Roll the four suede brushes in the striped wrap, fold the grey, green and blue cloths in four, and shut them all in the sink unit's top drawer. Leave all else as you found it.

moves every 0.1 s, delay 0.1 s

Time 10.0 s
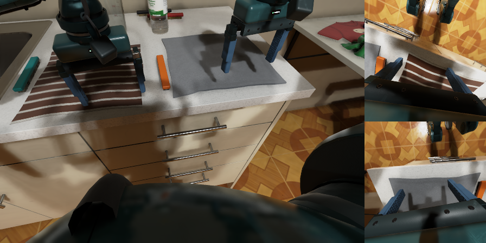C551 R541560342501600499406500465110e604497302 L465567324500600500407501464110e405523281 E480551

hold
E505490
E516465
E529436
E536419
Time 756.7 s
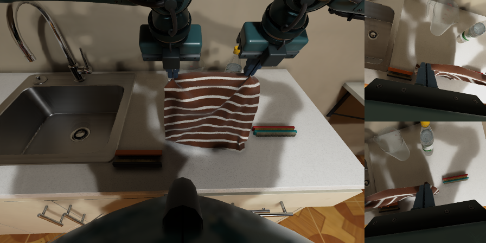C548 R545559345498591542600500503002e613518292 L497559344499591542600500503001e425507306 E500548

R504479482498501500500 L504479484498501500500
R504481482497501500500 L504481484497501500500
R504483482496501500500 L504483483497501500500
R504484482496501500500 L504484483496501500500
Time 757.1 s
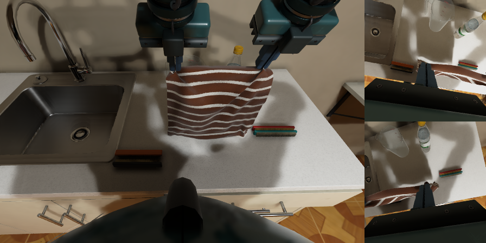C548 R546551338499592538600501501002e615513287 L499551338499592538600500502001e426503303 E500548

R503486482496501500500 L503485483495501500500
R502487484495500500500 L503486485495501500500
R502489487496500500500 L502490488496500500500
R502492490497501499500 L502493491497500500500
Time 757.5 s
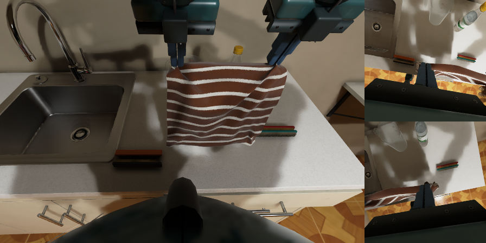C548 R548545331499595532600501501002e616511285 L500545331500595532600500501001e427500302 E500548

R501496495 L501496495
R500499499499500500500
hold
hold
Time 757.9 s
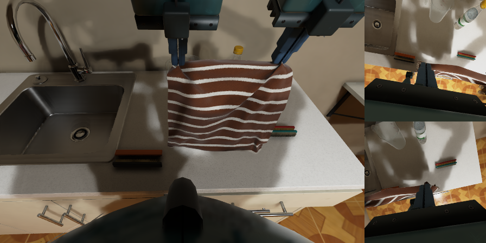C548 R548544330500595531600500500002e615511285 L500544330500595531600500500001e427499302 E500548

R500500500
hold
hold
hold
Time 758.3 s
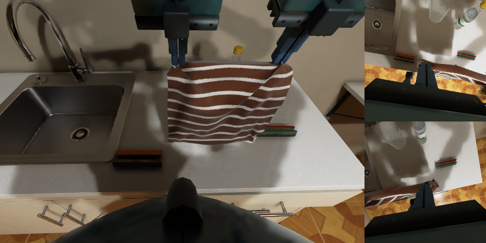C548 R548544330500595531600500500002e615511285 L500544330500595531600500500001e427500302 E500548

hold
hold
hold
hold
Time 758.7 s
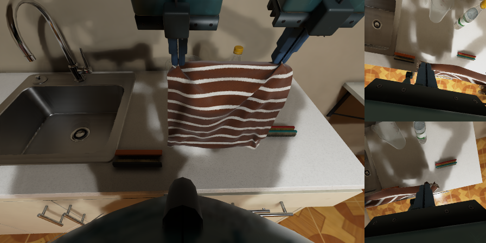C548 R548544330500595531600500500002e615511285 L500544330500595531600500500001e427500302 E500548

hold
hold
hold
hold
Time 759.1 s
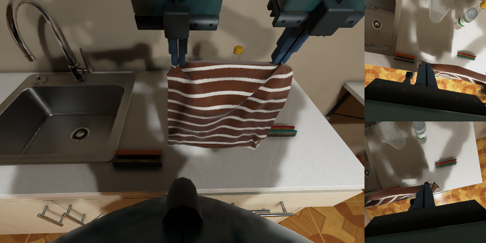C548 R548544330500595531600500500002e615511285 L500544330500595531600500500001e427500302 E500548

hold
hold
hold
hold
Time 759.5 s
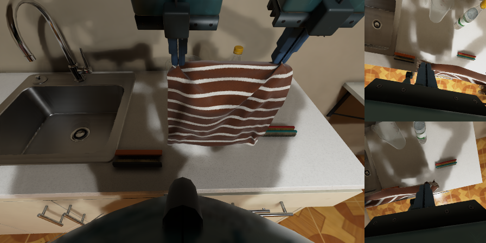C548 R548544330500595531600500500002e615511285 L500544330500595531600500500001e427500302 E500548

hold
hold
hold
hold
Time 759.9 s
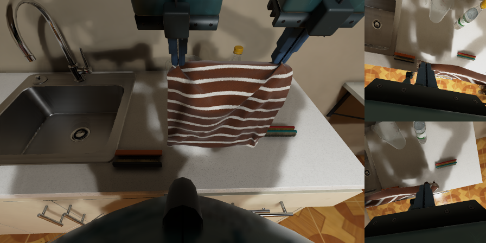C548 R548544330500595531600500500002e615511285 L500544330500595531600500500001e427500302 E500548

hold
hold
hold
hold
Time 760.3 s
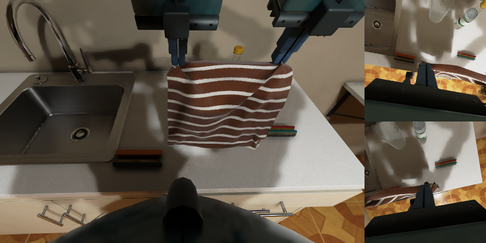C548 R548544330500595531600500501002e615511285 L500544330500595531600500500001e427500302 E500548

hold
hold
hold
hold
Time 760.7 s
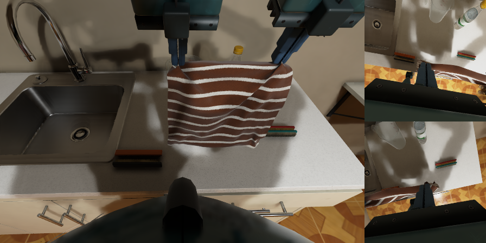C548 R548544330500595531600500500002e615511285 L500544330500595531600500500001e427500302 E500548

hold
hold
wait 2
R500501493499500500500 L500501493499500500500
R501503485497500500500 L501502485497500500500
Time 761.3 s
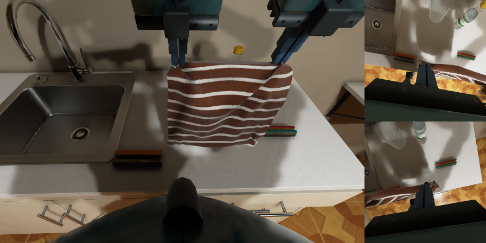C548 R548544329500595530600500501002e616511285 L500544329500595530600500500001e427499302 E500548

R501504479496500500500 L501503479496500500500
R501504476495500500500 L501505476495500500500
R501505475495500500500 L501506476495500500500
R501506477495500500500 L501506478495500500500
